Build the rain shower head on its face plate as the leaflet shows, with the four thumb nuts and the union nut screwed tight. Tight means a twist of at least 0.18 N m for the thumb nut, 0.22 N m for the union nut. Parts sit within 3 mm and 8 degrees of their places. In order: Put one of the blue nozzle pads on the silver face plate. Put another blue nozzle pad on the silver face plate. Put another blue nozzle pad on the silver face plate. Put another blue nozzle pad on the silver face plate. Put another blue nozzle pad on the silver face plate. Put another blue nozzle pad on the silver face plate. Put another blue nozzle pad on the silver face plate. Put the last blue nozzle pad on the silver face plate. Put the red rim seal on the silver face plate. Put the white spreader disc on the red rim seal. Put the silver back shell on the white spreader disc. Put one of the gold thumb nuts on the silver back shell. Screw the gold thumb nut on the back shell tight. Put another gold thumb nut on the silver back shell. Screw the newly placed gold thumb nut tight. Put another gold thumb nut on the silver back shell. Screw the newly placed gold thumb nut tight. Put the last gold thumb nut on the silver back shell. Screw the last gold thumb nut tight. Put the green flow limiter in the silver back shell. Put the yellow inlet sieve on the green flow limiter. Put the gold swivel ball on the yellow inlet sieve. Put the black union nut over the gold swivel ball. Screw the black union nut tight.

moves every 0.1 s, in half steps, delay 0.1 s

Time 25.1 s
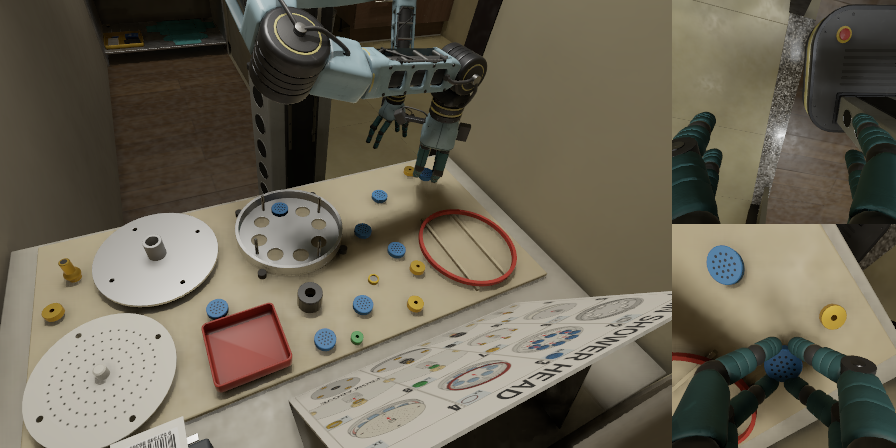C547 R555620402501600499526500597004t519491629i519511630m481507628r481488630e488554373 L557678521500600500420500440111t519566631i519434631m481434631r481566631e552555555

R360488453m500491496r500514494
R354490450m500490496r500514494
R354492450500502503500t499507497
R353492452
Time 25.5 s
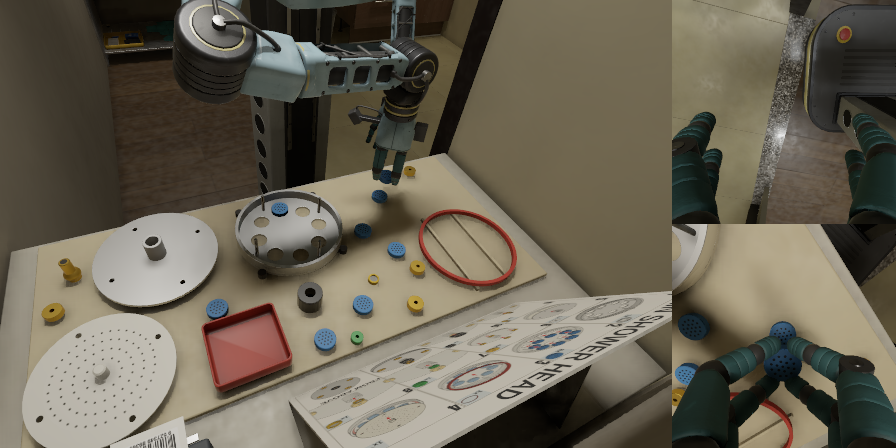C547 R532618394502600499527500596004t520490630i519510630m481508629r481488630e466550363 L557678521500600500420500440111t519566631i519434631m481434631r481566631e552555555

R351496451
R358498452500502503500i500487494m500491496
R370500457t498506498r500513495
R393502467
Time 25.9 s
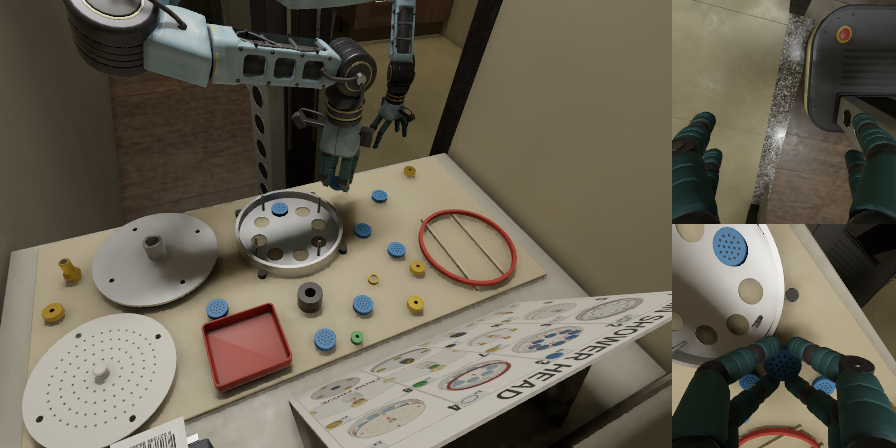C547 R507617386501600499528500596004t520490630i519510630m481508629r481488630e440543363 L557678521500600500420500440111t519566631i519434631m481434631r481566631e552555555

R421504475
R451516483
R475538492t498505498i500490496m500494498r500510496
R490552496t498503499i500493497m500497499r500507497
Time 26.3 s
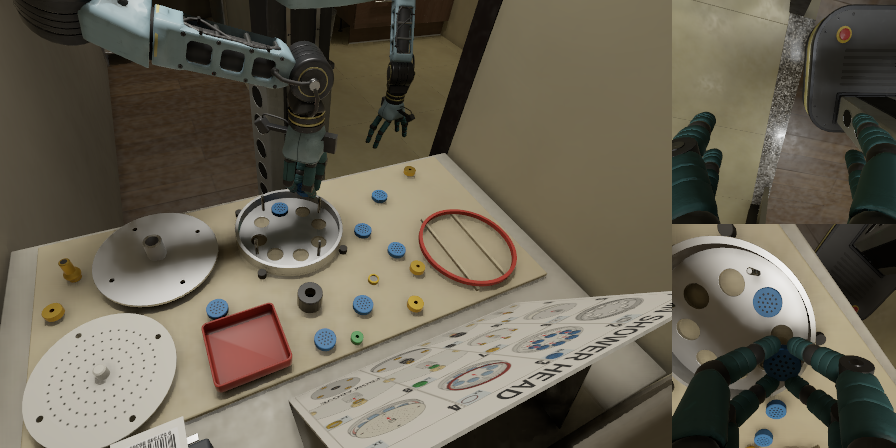C547 R494618382501600499528500596005t520490630i519510630m481508629r481488630e424537367 L557678521500600500420500440111t519566631i519434631m481434631r481566631e552555555

R499554499
R500544500i500492497m500496498r500508497e514512496
R501530501t499504499i500491497m500494498r500509497
R499516501500502500500t499505498i500490496
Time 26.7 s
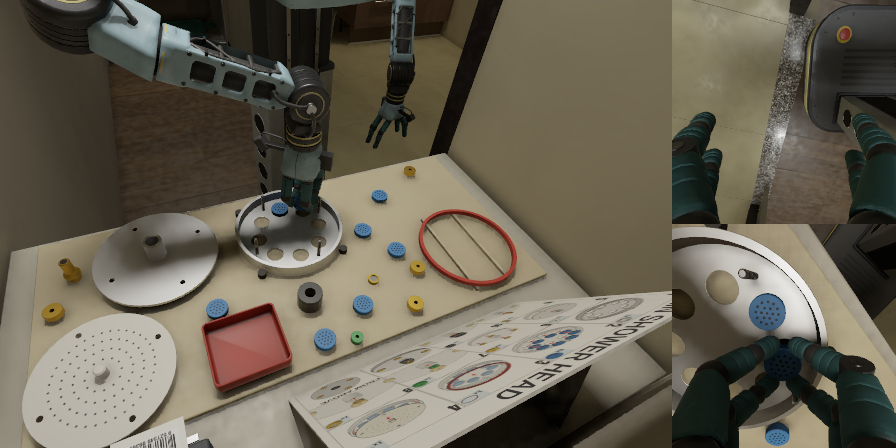C547 R494627381500600500528500596006t520489630i519511631m481509629r481488630e426540367 L557678521500600500420500440111t519566631i519434631m481434631r481566631e552555555

hold
R500502500t498502499i500494498m500498499r500505498
Ri500495498
Rm500499500r500504499
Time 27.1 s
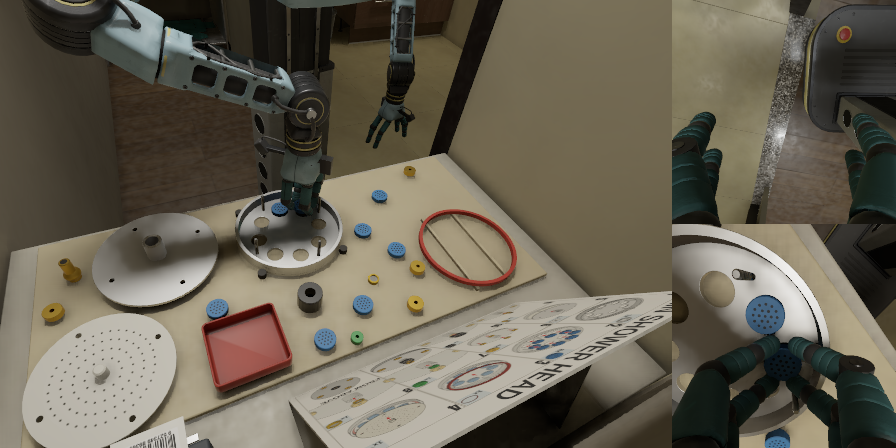C547 R494629381500600500529500596006t520489630i519511631m481509629r481488631e426540367 L557678521500600500420500440111t519566631i519434631m481434631r481566631e552555555

hold
Ri500494498m500498499r500505498
hold
R501500501
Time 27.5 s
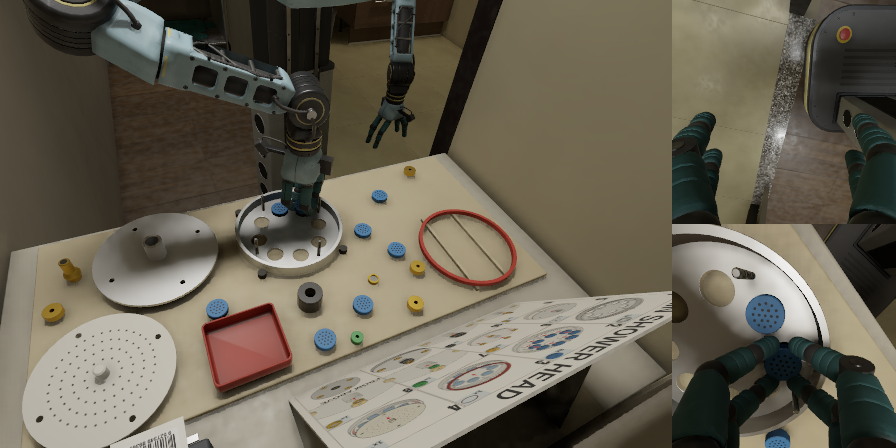C547 R494629381500600500529500596006t520489630i519512631m481510630r481488631e427540367 L557678521500600500420500440111t519566631i519434631m481434631r481566631e552555555

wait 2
Rm500497499
Rr500505498
Ri500493497
hold
R500504500
R500508500
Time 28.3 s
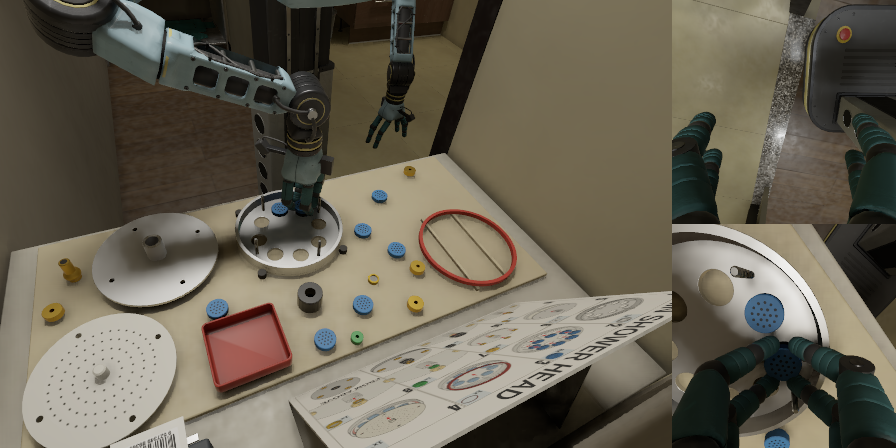C547 R494629381500600500529500596006t520489630i519512631m481510629r481488631e427541367 L557678521500600500420500440111t519566631i519434631m481434631r481566631e552555555

R499510501
R499508501t499503499
R499506501t499500500i500497499m500499500r500503499
Rt499496501i500503500m500505501r500497500
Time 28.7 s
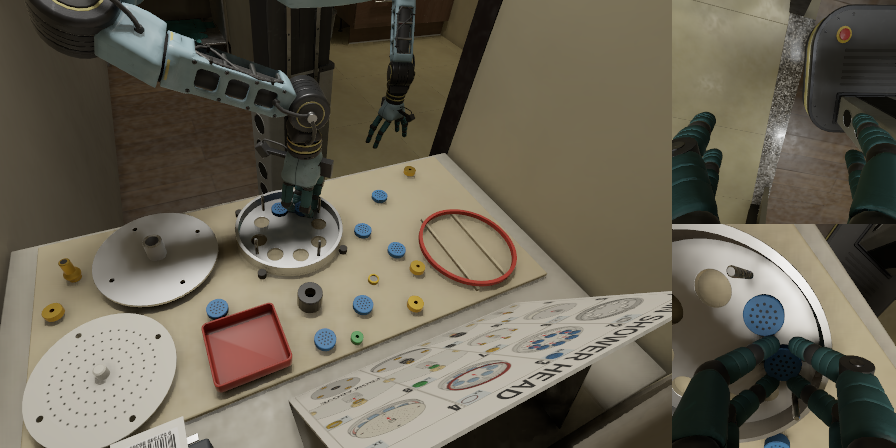C547 R494630381500600500529500596006t520489630i519512631m481510629r481488631e427541367 L557678521500600500420500440111t519566631i519434631m481434631r481566631e552555555

Rt499492501i500507500m500509501r500493500
Ri500507500m500509502
R500500500t499494500i500506500m500507501r500494500
Rt499498500i500503500m500507501r500498500
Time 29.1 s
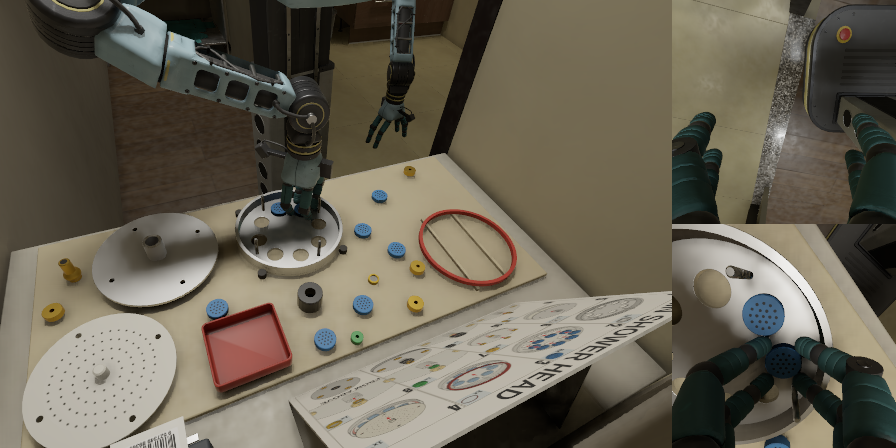C547 R494631381500600500529500596020t519482631i519518631m481516630r481482631e427541367 L557678521500600500420500440111t519566631i519434631m481434631r481566631e552555555

hold
Rt500498500i500506500m500510501r500497500
R500496500i500506500m500510501
R499492499i500506500m500511501
R500492500500498500500t500499500m500510501
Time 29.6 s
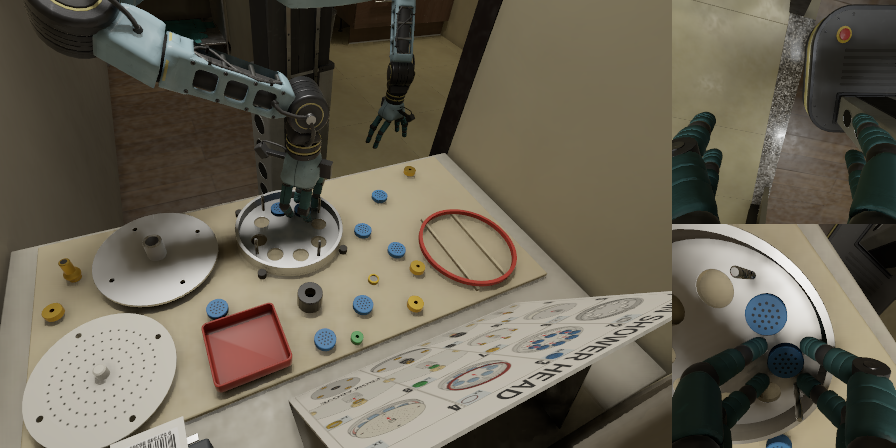C547 R494630381500600500529500596028t518478631i519522631m481520630r481478631e427541367 L557678520500600500420500440111t519566631i519434631m481434631r481566631e552555555

Rm500509501
Ri500499500
Ri500498500
hold
R502496504t500498500i500500501m500508501r500498500
R502486504i500501500
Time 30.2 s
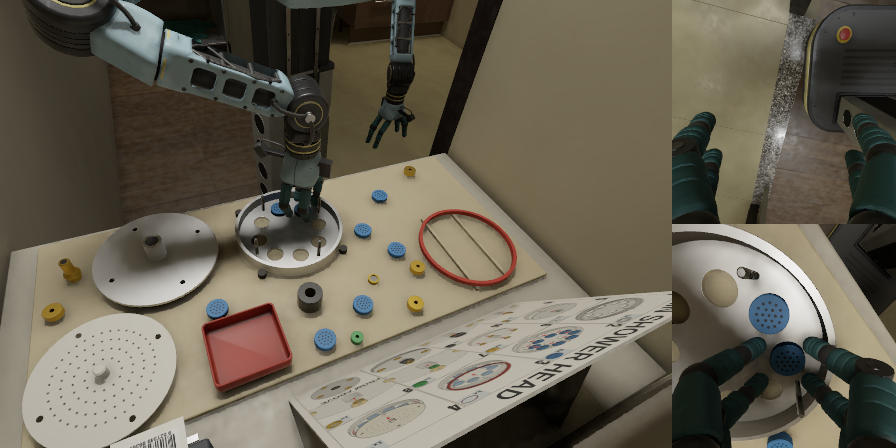C547 R493630380500600500528500596030t518478631i519524631m481524631r481477631e427540367 L557678521500600500420500440111t519566631i519434631m481434631r481566631e552555555

R502472504t500497500i500502500m500509501r500497500
R501452501r500498500
R503440503500504500500t500501500i500499500m500504501r500501500
R517446505500520500500t500505499i500494499m500492499r500506499
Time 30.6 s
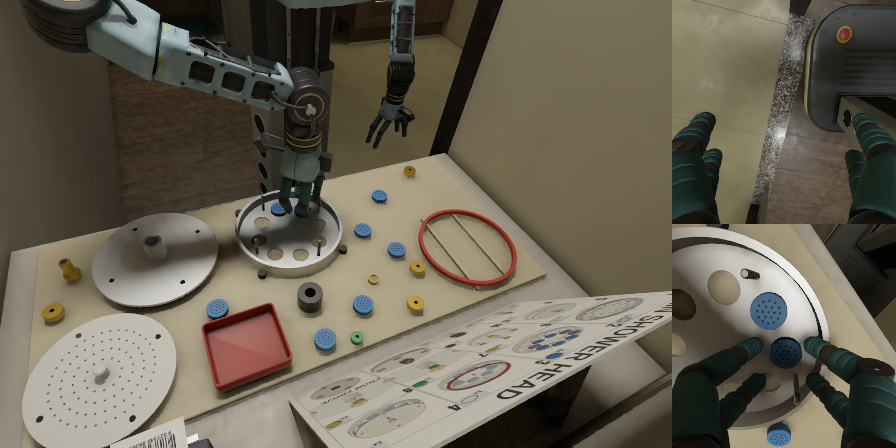C547 R494625381500600500528500596034t518475631i519525631m481530631r481475631e425539367 L557678521500600500420500440111t519566631i519434631m481434631r481566631e552555555

R535462512500540500500t500508498i500489497m500485497r500511497
R561480519500566500500t501500500i500500501m500494499r500500501
R578492527501588501500t500497501i500504501r500497501
R591498530501604501500m500503501e592548480
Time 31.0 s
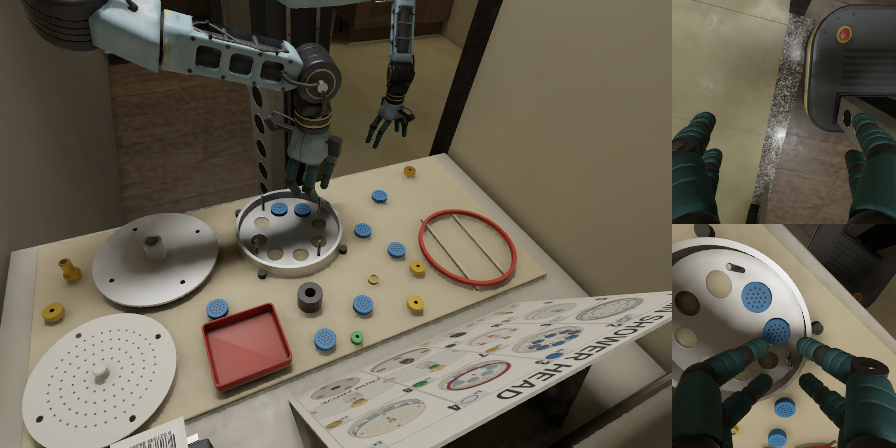C547 R499618382500600500547500588022t519480630i519518630m481521630r481481630e428539366 L557678521500600500420500440111t519566631i519434631m481434631r481566631e552555555

R598498531500612500500e598548486
R601502534499616499500i500501500
R600504535499616499500r500499500
R591508533501608499500
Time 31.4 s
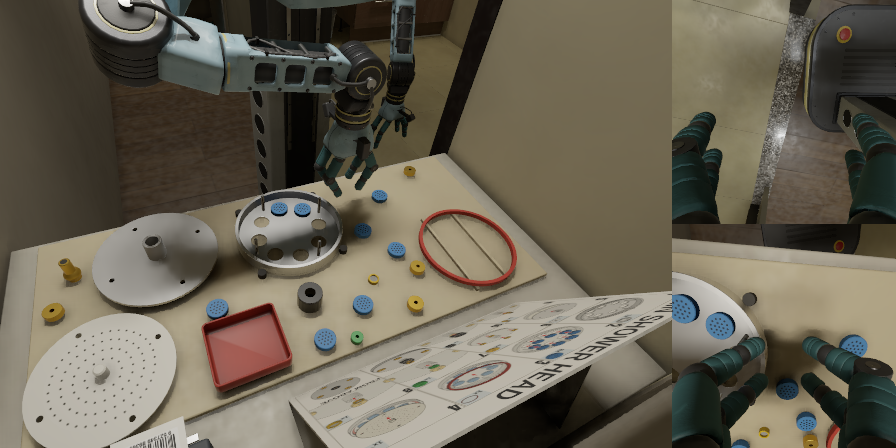C547 R515618387499600500591501542031t518477631i519523631m481523631r481477631e445548363 L557678521500600500420500440111t519566631i519434631m481434631r481566631e552555555

R580508528501594499500
R561508522500574497500
R543506514499552499500
R522506509499530499500
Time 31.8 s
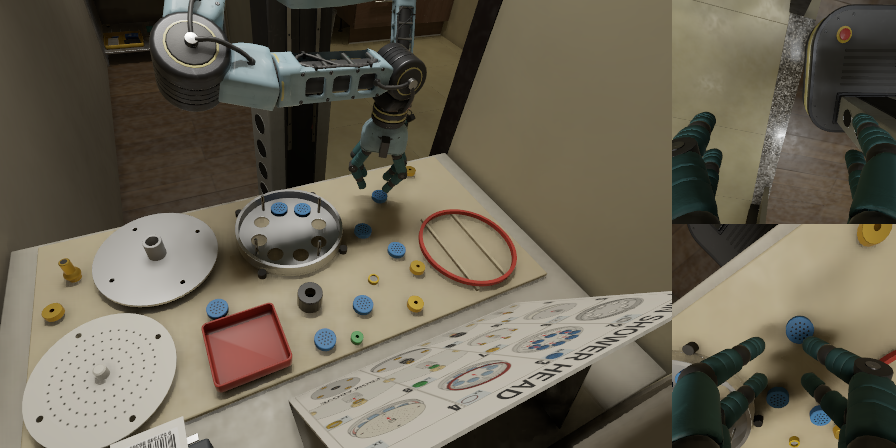C547 R530619393499600501599501484031t518477631i519523631m481524631r481477631e459556366 L557678521500600500420500440111t519566631i519434631m481434631r481566631e552555555

hold
hold
hold
hold
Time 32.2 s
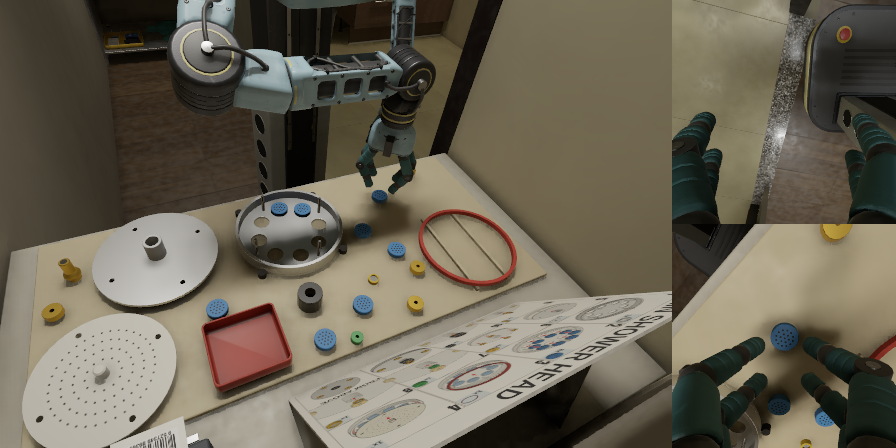C547 R533620394499600500596501471031t518477631i519523631m481524631r481477631e462558367 L557678521500600500420500440111t519566631i519434631m481434631r481566631e552555555

R500500500
R500510503
R502532507
R502548510
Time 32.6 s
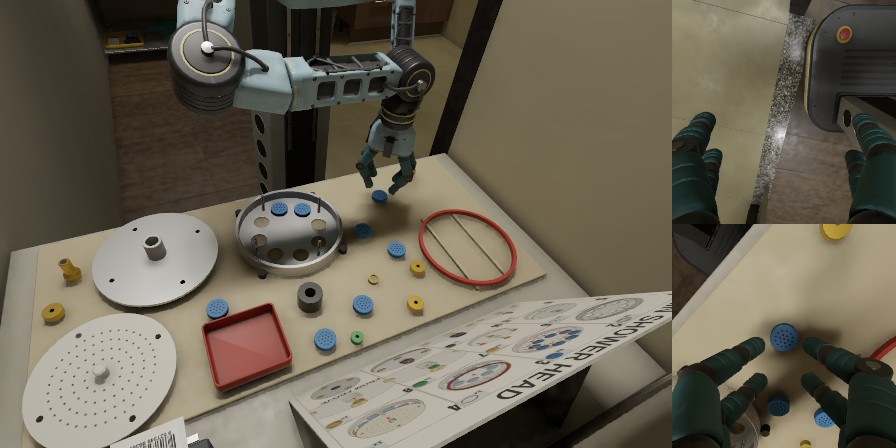C547 R533621394499600500596501471031t518477631i519523631m481524631r481477631e462558368 L557678521500600500420500440111t519566631i519434631m481434631r481566631e552555555

R502552510
R500544506
R499532501
R499520501t500511500i500489500m500489500r500511500e500500500
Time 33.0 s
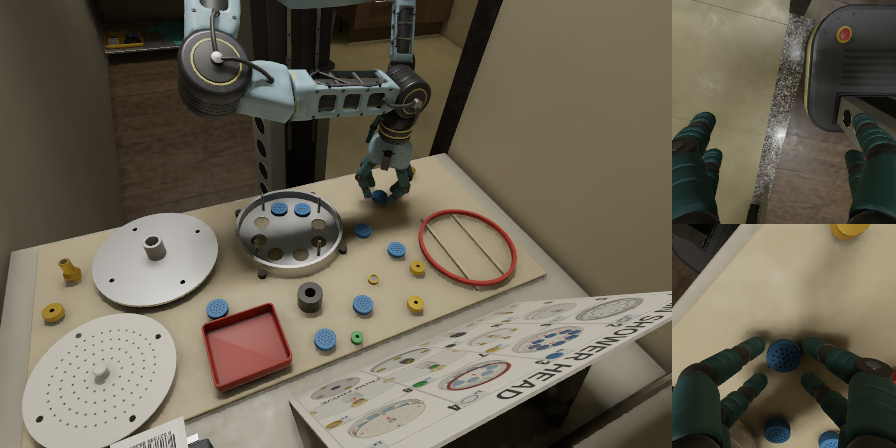C547 R534629395499600500596501471031t518477631i519523631m481524631r481477631e463561370 L557678521500600500420500440111t519566631i519434631m481434631r481566631e552555555

R500510500t500504499i500495499m500496499r500505499
Rt500504500i500497500m500497500r500503500 L500500500
Rt500505500i500495500m500495500r500505500
R497500500t500505500i500496500m500496500r500504500
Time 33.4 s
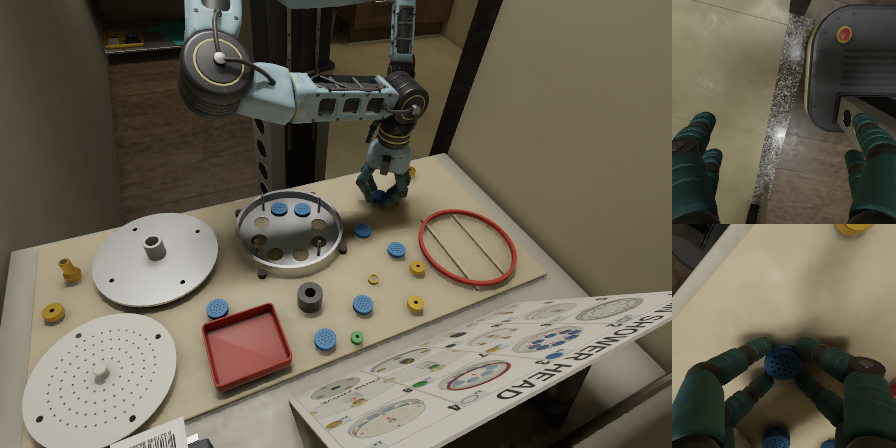C547 R534631395499600500596501472019t518482631i519518631m481518631r481482631e464561370 L557678521500600500420500440111t519566631i519434631m481434631r481566631e552555555

Rt500504500i500495500m500496500r500504500
Rt500502499i500497499m500498499r500502499
Rt500506498i500492497m500491497r500508497
Rt500510496i500486494m500485494r500514494
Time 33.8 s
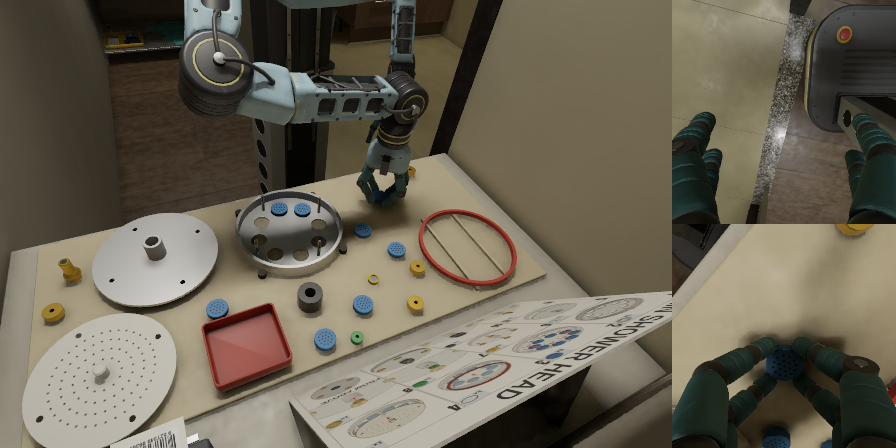C547 R534631395499600500596501472012t518486631i519515631m481515631r481486631e463561370 L557678521500600500420500440111t519566631i519434631m481434631r481566631e552555555

Rt500510496i500485494m500485494r500514494
R500494500t500510496m500486494r500512495
R499482501i500491496m500486494r500508497
R499470501i500493497m500487495r500506498
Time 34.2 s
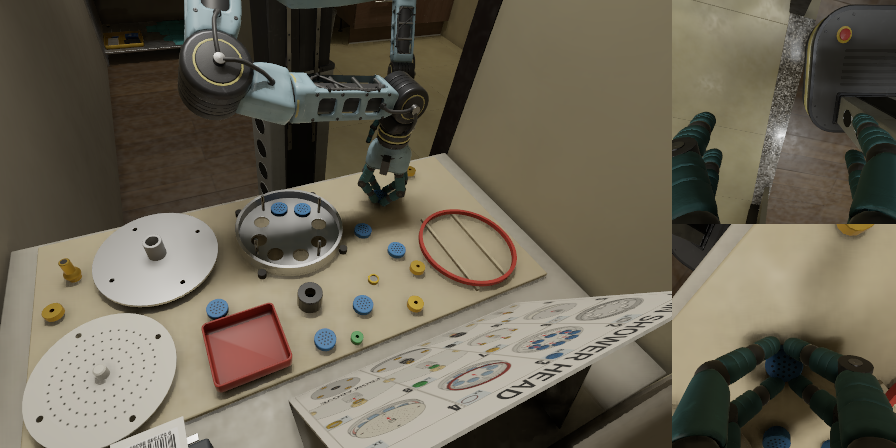C547 R534631395499600500596501472002t520490630i519508629m481512630r481493628e463561370 L557678521500600500420500440111t519566631i519434631m481434631r481566631e552555555

R499464501t499508497m500488495
R484456494i500494498r500506498
R461444484t499507498m500490496r500506498
R427442470t499506498i500494498m500491497r500505498
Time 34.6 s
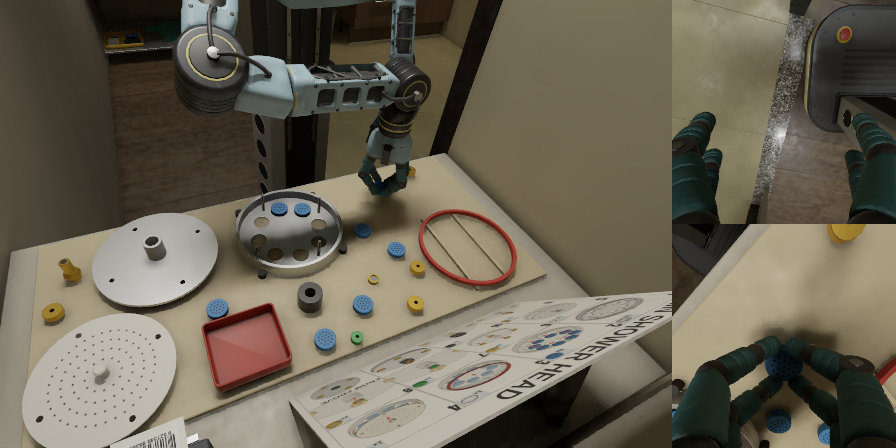C547 R533624395500600500596500471003t520490630i519509630m481511630r481491629e463560369 L557678521500600500420500440111t519566631i519434631m481434631r481566631e552555555

R394456459t499505498i500494498m500492497r500505498
R370474451t499504498i500496498m500494497r500503498
R355488446t498502499i501497499m501497499r501503499
R348496442i501497499m501498499r501502499
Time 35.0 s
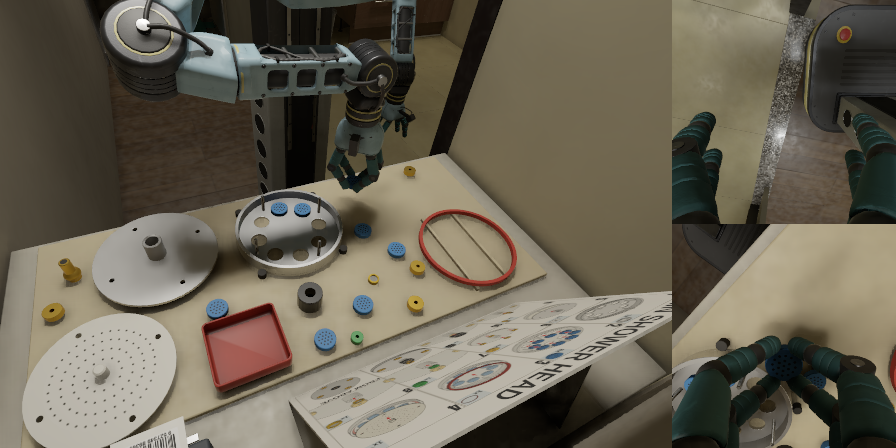C547 R515617388500600500596500471005t520490630i519511630m481511630r481489630e446553365 L557678521500600500420500440111t519566631i519434631m481434631r481566631e552555555

R346500441i501496499m501497499r501503499
R352500444t499503499i501495498m501496498r501504499
R365500450i501495498m501495498r501505499
R390500458i501494498m501495498r501505499
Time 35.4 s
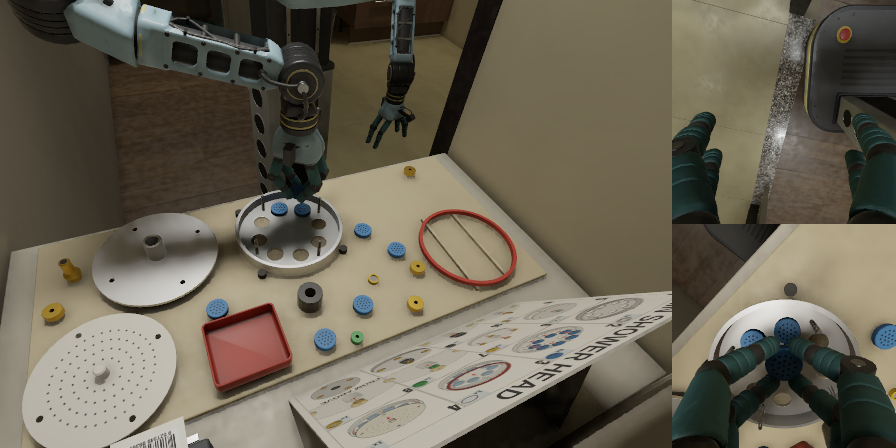C547 R489617378500600500596500471006t519489631i519512630m481512630r481488630e420538371 L557678521500600500420500440111t519566631i519434631m481434631r481566631e552555555

R417502469t499504498i501495498m501495498r501505498
R448516480i501495498m501496498r501505498
R475538492i501495498m501496498r501504498
R493552496i501494498m501495498r501505498
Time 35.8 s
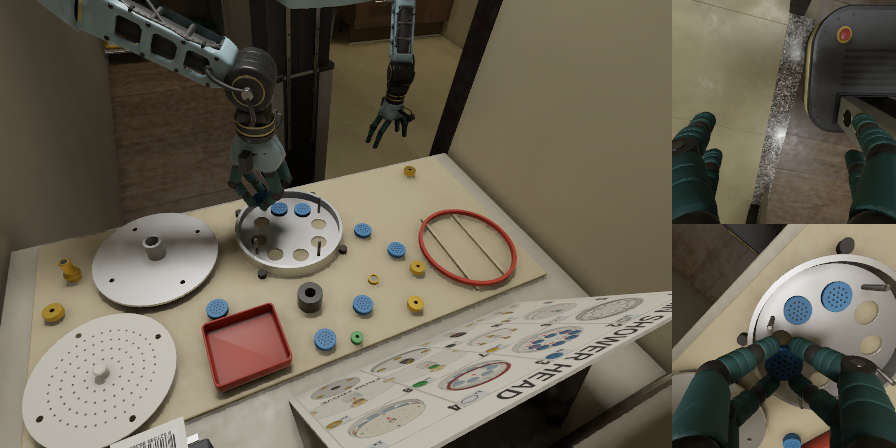C547 R475618373500600500596500472006t519489630i519512630m481512630r481489630e408527378 L557678521500600500420500440111t519566631i519434631m481434631r481566631e552555555

R499552499t499505498i501492497m501493497r501507498
R500542500t499506498i501491496m501491496r501508497
R500530500i501491496m501491496r501508497
R501518501i501491497m501491497r501508497
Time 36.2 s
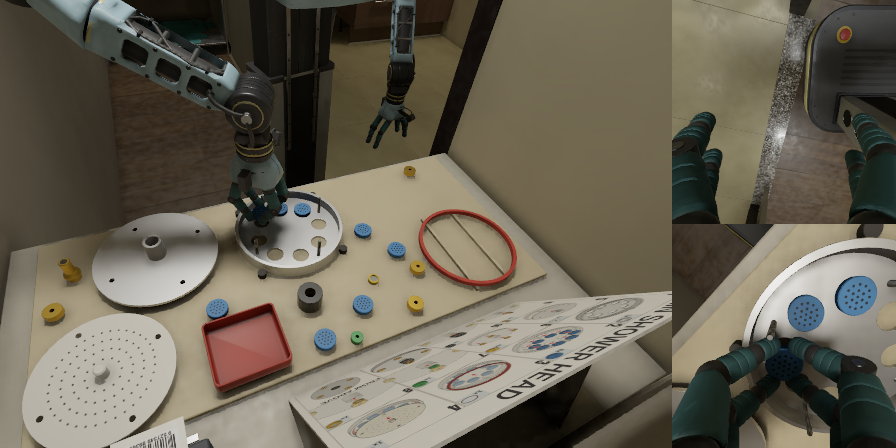C547 R474627372499600501596501471006t519490630i519512630m481511630r481489630e410531377 L557678521500600500420500440111t519566631i519434631m481434631r481566631e552555555

Ri501492497m501492497r501508497
Rt498505498i501492497m501493497r501507497
Ri501493497m501493497r501506497
Rt499504498i501493497m501494497r501506498
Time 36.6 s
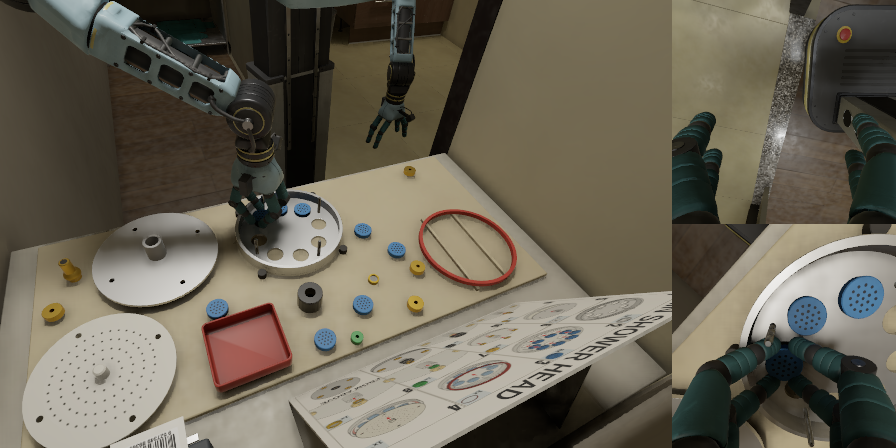C547 R474629372499600500596501471006t519490630i519512630m481512630r481489630e411532376 L557678521500600500420500440111t519566631i519434631m481434631r481566631e552555555

Rt499504498i501494497m501494497r501505498
R500502500i502493497m501493497r502506498
R500506500t499505498i502491497m502492497r502508497
R500508500t499507497i502489496m502490496r502510496
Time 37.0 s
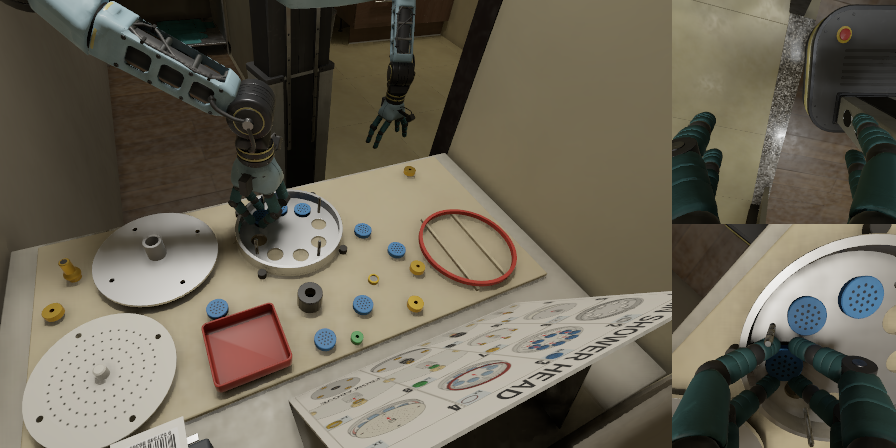C547 R474629372499600500596501471006t519490630i519512630m481512630r481489630e411532376 L557678521500600500420500440111t519566631i519434631m481434631r481566631e552555555

R500510500i502488496m502489496r502511496
R500508500t499504499i501494498m501495498r501506498
Rt500499500i500501500m500501500r500499500
Rt500498500i500503500m500503500r500498500
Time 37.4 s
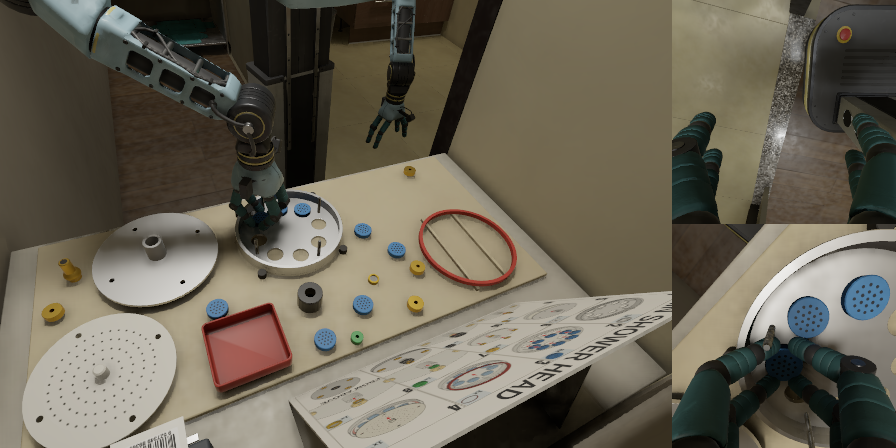C547 R474630372499600500596501471006t519489630i519512630m481511630r481488630e411533376 L557678521500600500420500440111t519566631i519434631m481434631r481566631e552555555

Rt500496500i500504500m500504500r500496500
Rt500495500i500504500m500505500r500496500
Rm500503500r500497500
Ri500502500
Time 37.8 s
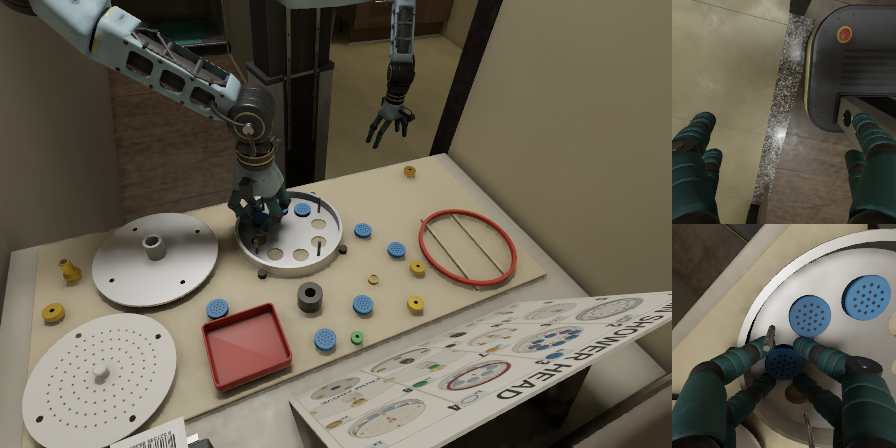C547 R474631372499600500596501471015t520485630i519516630m481516630r481484630e411533376 L557678521500600500420500440111t519566631i519434631m481434631r481566631e552555555

Rm500499500
R501498501t499494500i500505500m500504500r500496500
R503494500t499492500r500495500
R506492500t499492501i500505501m500505501
R503494500t499493501i500504501
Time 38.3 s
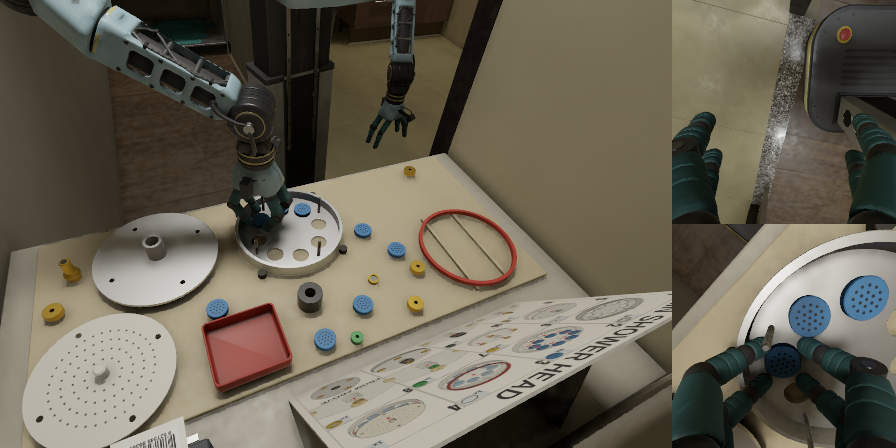C547 R475630372500600500596501471023t519481630i519519630m481519630r481480630e411533376 L557678521500600500420500440111t519566631i519434631m481434631r481566631e552555555

Rt499495501i500502501r500498501
hold
hold
R499486501t500496501i500501500m500502500r500498500
R499472501t500494501i500503500m500504500r500497500
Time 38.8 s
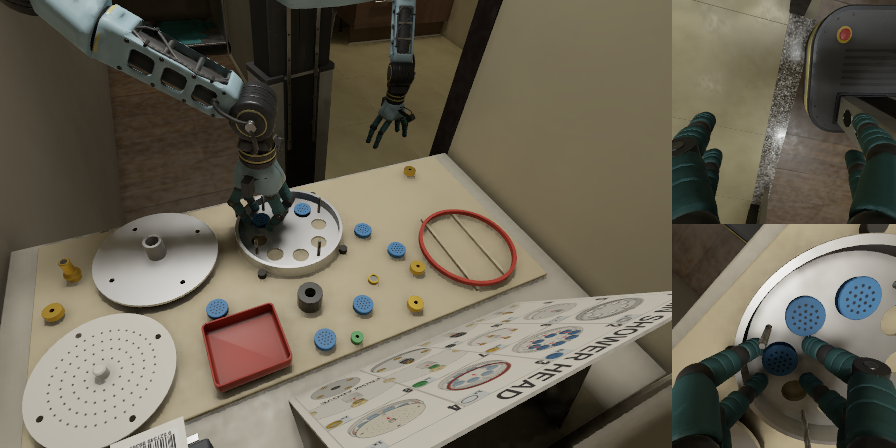C547 R475629372499600500596501471030t518476631i519523631m481522631r481477631e412533376 L557678521500600500420500440111t519566631i519434631m481434631r481566631e552555555

R500452500
R504440501499496499500t501498500i500500499m500500499r500501500
R523446499500478500500t501504500i500499500m500499500
R547462499500456500500t501505500
